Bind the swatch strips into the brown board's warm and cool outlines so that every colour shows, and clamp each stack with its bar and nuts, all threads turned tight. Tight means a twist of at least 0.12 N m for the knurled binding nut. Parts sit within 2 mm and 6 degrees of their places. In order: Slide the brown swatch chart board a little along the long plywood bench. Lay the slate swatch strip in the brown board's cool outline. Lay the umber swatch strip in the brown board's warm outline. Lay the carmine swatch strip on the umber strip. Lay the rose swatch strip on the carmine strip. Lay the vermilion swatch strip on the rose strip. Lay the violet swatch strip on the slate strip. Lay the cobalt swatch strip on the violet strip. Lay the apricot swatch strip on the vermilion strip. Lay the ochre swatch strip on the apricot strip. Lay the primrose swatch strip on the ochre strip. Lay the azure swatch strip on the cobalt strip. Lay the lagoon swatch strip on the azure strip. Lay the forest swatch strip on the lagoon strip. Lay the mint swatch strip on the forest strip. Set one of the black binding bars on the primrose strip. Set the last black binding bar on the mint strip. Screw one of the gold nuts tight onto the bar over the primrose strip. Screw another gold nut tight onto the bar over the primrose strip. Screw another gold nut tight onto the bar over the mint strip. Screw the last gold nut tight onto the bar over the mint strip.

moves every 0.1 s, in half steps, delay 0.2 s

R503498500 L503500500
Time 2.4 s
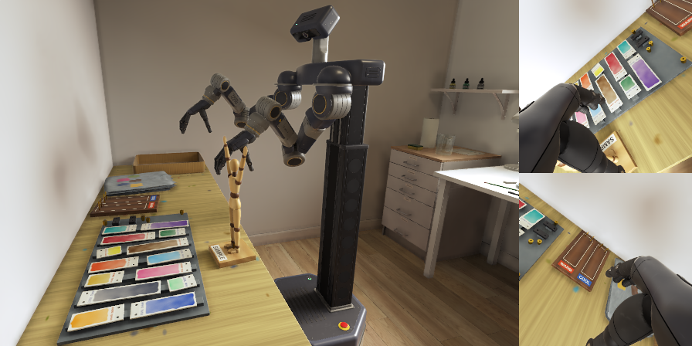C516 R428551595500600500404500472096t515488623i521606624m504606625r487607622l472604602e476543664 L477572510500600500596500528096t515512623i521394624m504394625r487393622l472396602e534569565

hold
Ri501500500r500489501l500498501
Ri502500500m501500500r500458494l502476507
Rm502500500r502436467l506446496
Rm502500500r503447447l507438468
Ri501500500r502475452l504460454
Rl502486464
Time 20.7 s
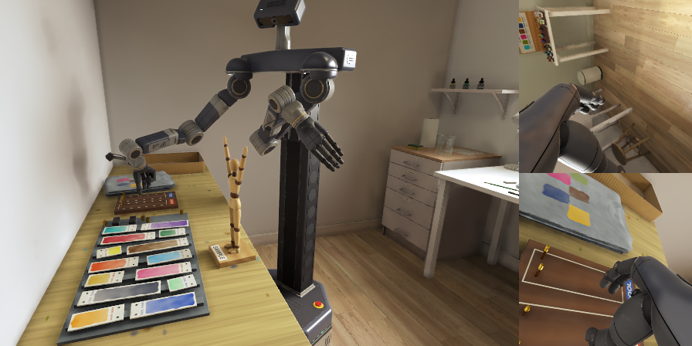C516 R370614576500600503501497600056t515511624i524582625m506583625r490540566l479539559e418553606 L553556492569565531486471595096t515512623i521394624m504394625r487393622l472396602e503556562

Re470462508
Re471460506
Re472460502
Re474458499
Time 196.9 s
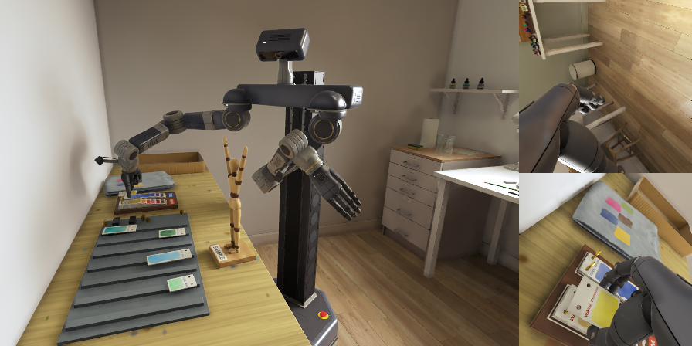C516 R359614565499600503467497594051t515514624i524580625m506580625r490541562l479540556e402543605 L562588473567565536478471593096t515512623i521394624m504394625r487393622l472396602e506589538

R500512500
R500514500
R500510500
R502504501
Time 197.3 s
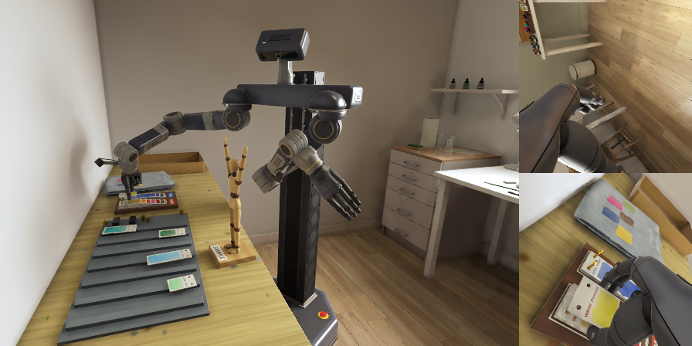C516 R359617565500600503467497594051t515514624i524580625m506580625r490541562l479540556e402545604 L562588473567565536478471593096t515512623i521394624m504394625r487393622l472396602e506589538

R502502501
R502504501
R503504500
R506502499
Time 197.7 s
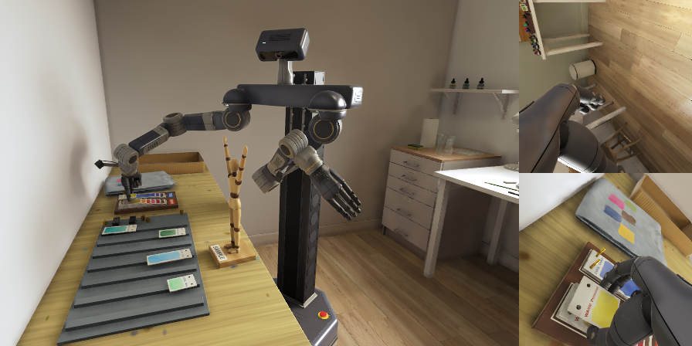C516 R358618565499600503467497594051t515514624i524580625m506580625r490541562l479540556e402546604 L562588473567565536478471593096t515512623i521394624m504394625r487393622l472396602e506589538

R504502501
R500502503
hold
R503500500
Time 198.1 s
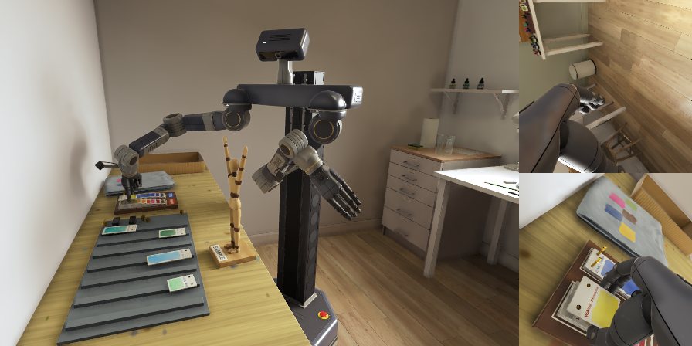C516 R358619565499600503467497594051t515514624i524580625m506580625r490541562l479540556e402547604 L562588473567565536478471593096t515512623i521394624m504394625r487393622l472396602e506589538

R503500500
hold
hold
R503504500
R503510500
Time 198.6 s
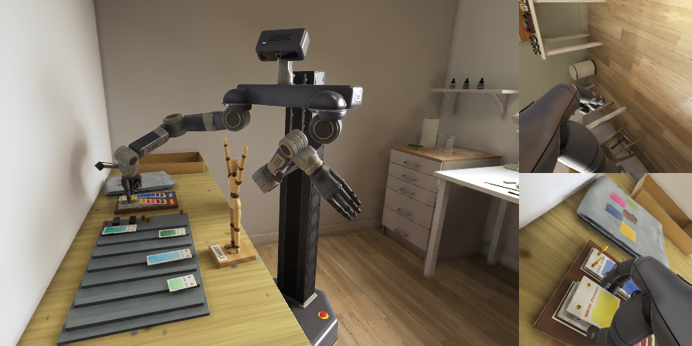C516 R359620565499600503467497594051t515514624i524580625m506580625r490541562l479540556e402547604 L562588473567565536478471593096t515512623i521394624m504394625r487393622l472396602e506589538

R503510500
R501508498
R502504501
R503502502
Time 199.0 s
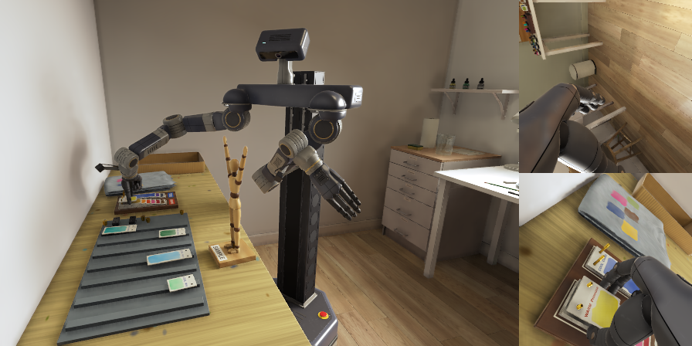C516 R359622565499600503467497594051t515514624i524580625m506580625r490541562l479540556e403548603 L562588473567565536478471593096t515512623i521394624m504394625r487393622l472396602e506589538

R504502501
hold
R503500500
R503502500t500503500
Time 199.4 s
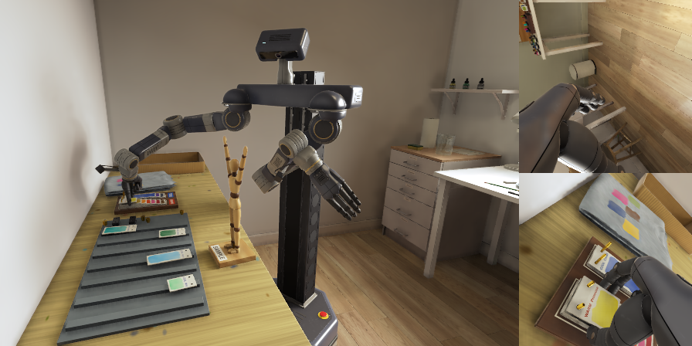C516 R359623565499600503467497594051t515514624i524580625m506580625r490541562l479540556e403549603 L562588473567565536478471593096t515512623i521394624m504394625r487393622l472396602e506589538

Rt500501500i500499500m500499500
R502500501t500499500i500501500m500501500
Rt500498500i500502500m500502500
Rt500496500i500504500m500504500
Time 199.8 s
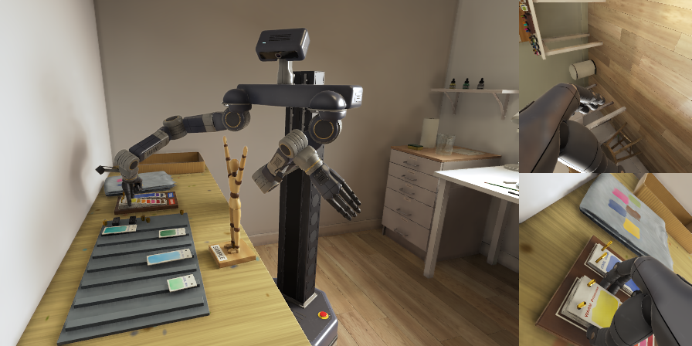C516 R359624565499600503467497594052t515513624i524580625m506580625r490541562l479540556e403549603 L562588473567565536478471593096t515512623i521394624m504394625r487393622l472396602e506589538

hold
R503498500r500500501l500500501
R503496500t500501500i500499500m500499500r500500502l500500502
R503482500
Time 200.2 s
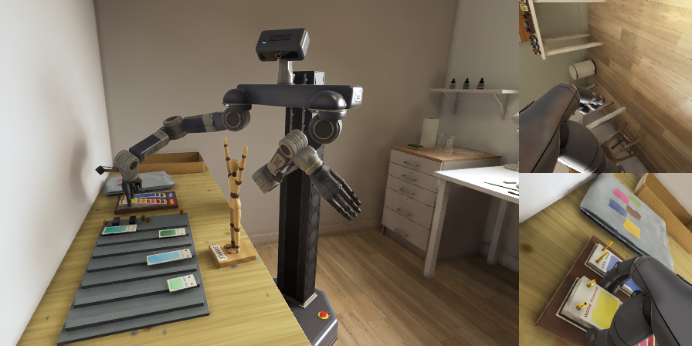C516 R359624565499600503467497594059t515510624i524584625m506584625r490541562l479540556e403549603 L562588473567565536478471593096t515512623i521394624m504394625r487393622l472396602e506589538

R503466500r500500502l500500502e496478499
R509458491500498500500r500500502
R519458479500492500500
R536470457500470500500l500499501
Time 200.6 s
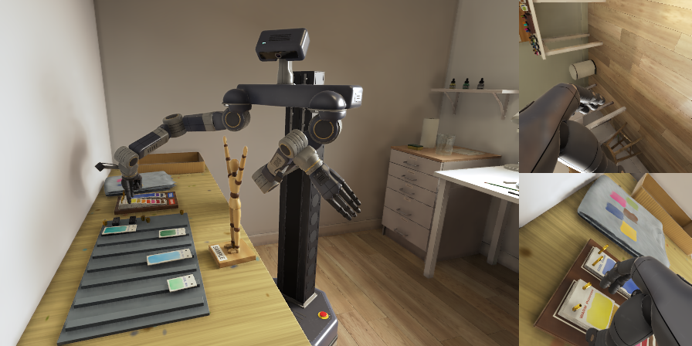C516 R359618564499600503467497594057t515511624i524582625m506583625r490541564l478540558e402546603 L562588473567565536478471593096t515512623i521394624m504394625r487393622l472396602e506589538

R551484435500446500500r500499501e496480492
R564494420500426500500e495478489
R570498412499414502500l501500501e496484488
R572500409500410500500e496488485
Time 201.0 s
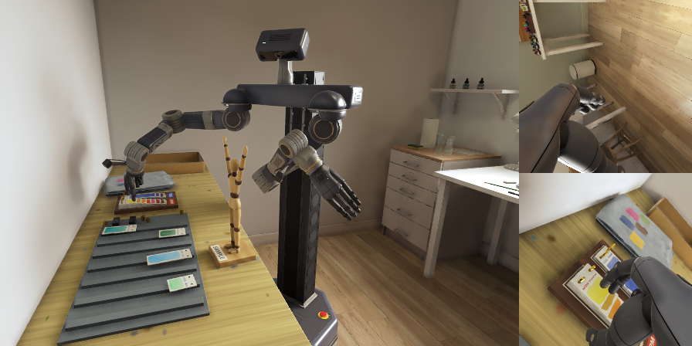C516 R369614551498600502435497576056t515511624i524582625m506582625r490540566l478539559e401541602 L562588473567565536478471593096t515512623i521394624m504394625r487393622l472396602e506588538

R572498409500410500500e494480484
R571498411500410500500e495480479
R571498411498410499500e497484483
R571498411498410499500e496486482
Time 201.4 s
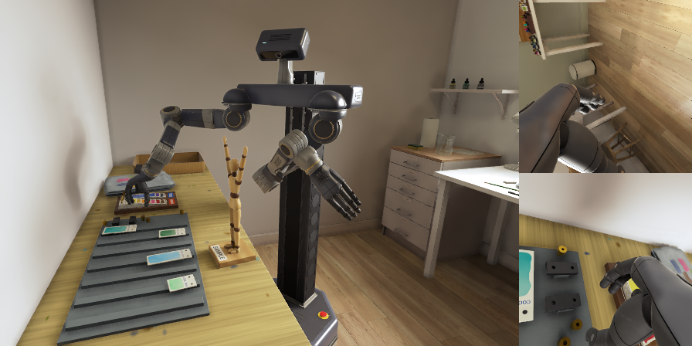C516 R384614530497600501401497517056t515511624i524582625m506582625r490540566l479539560e400537598 L562588473567565536478471593096t515512623i521394624m504394625r487393622l472396602e506589538

R571500411497410500500e498488479
R572504409497410500500e497486473
R571504411500410500500e497486466
R569506409500410500500e497484459
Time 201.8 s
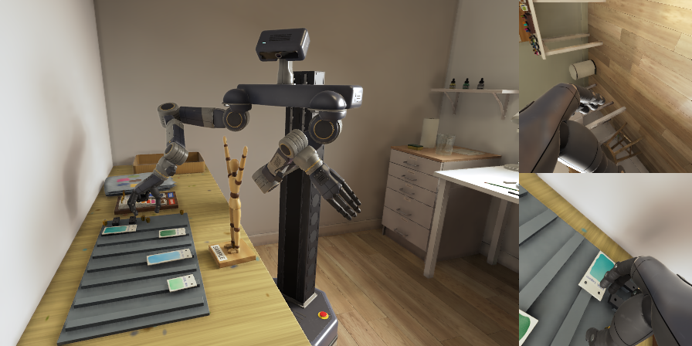C516 R399615510497600498414497450056t515511624i524582625m506582625r490540566l479539560e399534593 L562588473567565536478471593096t515512623i521394624m504394625r487393622l472396602e506589538

R569508409498412499500e498474447
R569508409498410499500e504460425
R566506414498414499500e516436401
R545502436498440499500e524430407
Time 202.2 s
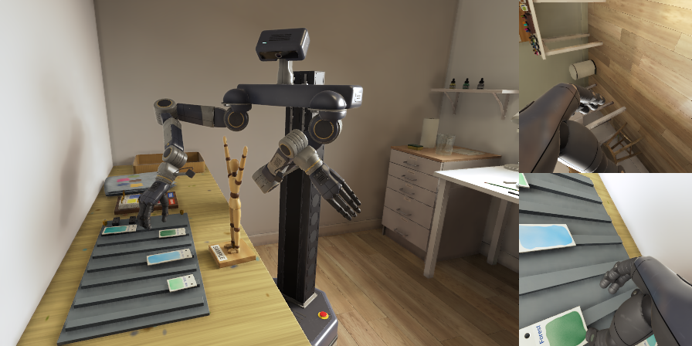C516 R416617488499600498474498404056t515511624i524582625m506582625r490540566l479539560e399528580 L562588473567565536478471593096t515512623i521394624m504394625r487393622l472396602e506589538

R523498460498466499500e529440425
R515498472498478499500
R514500473497480500500e502512480
R515500476499478502500e475572524
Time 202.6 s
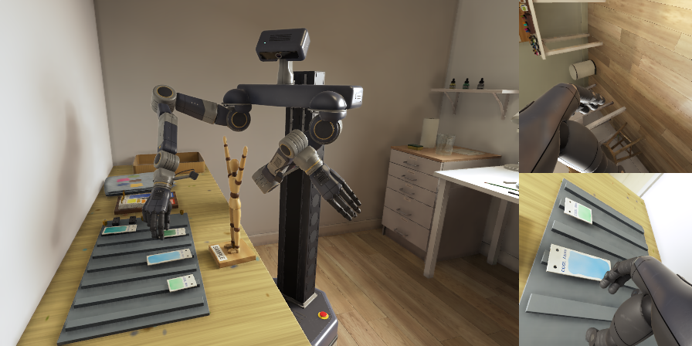C516 R422617478500600497501497400056t515511624i524582625m506582625r490540566l479539560e405514562 L562588473567565536478471593096t515512623i521394624m504394625r487393622l472396602e506589538

R517500480500478500500e477580525
R518500478500476500500e489564509
R524502473499474502500e493570503
R537506455499466502500
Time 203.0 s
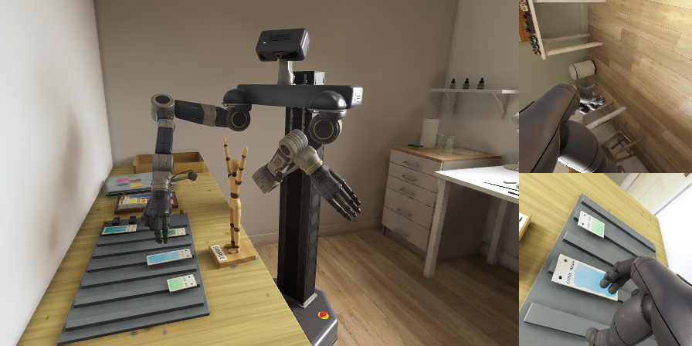C516 R425618474501600497516497401056t515511624i524582625m506582625r490540566l479539560e401528566 L562588473567565536478471593096t515512623i521394624m504394625r487393622l472396602e506589538

R545512444500462500500
R537520455500474500500
R523522475
R510512490
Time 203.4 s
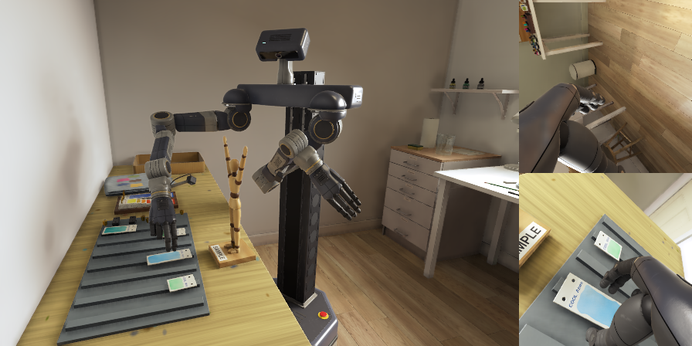C516 R432621464501600498538497408056t515511624i524582625m506582625r490540566l479539560e403544559 L562588473567565536478471593096t515512623i521394624m504394625r487393622l472396602e506589538

hold
hold
hold
R502508501
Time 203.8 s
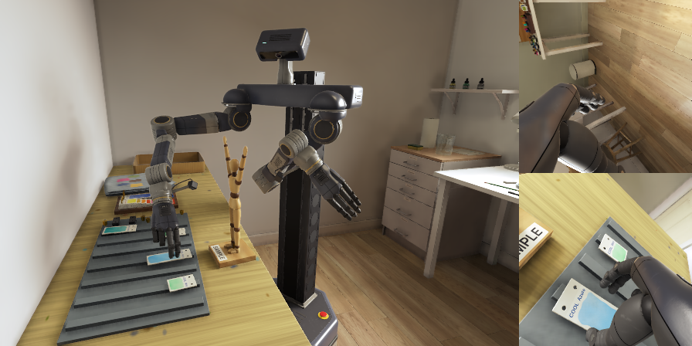C516 R433623462501600497539497408056t515511624i524582625m506582625r490540566l479539560e404545558 L562588473567565536478471593096t515512623i521394624m504394625r487393622l472396602e506589538

R502518501
R502522501
R502520501
R502514501e503508495
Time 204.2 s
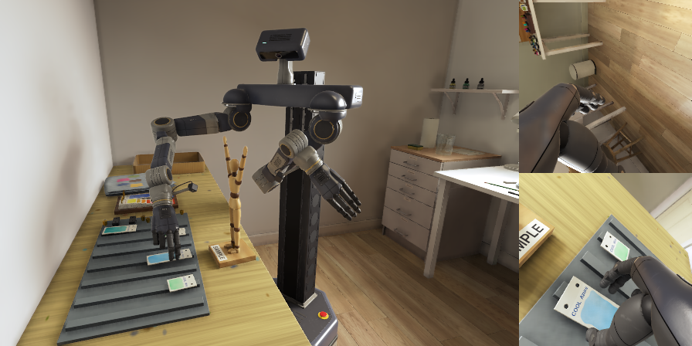C516 R433626462501600497539497408056t515511624i524582625m506582625r490540566l479539560e404548557 L562588473567565536478471593096t515512623i521394624m504394625r487393622l472396602e506589538

R502508501t500504500i500496500m500496500e502504497
Rt500505500i500495500m500495500e501502498
Ri500495500
Rt500502500i500499500m501500500
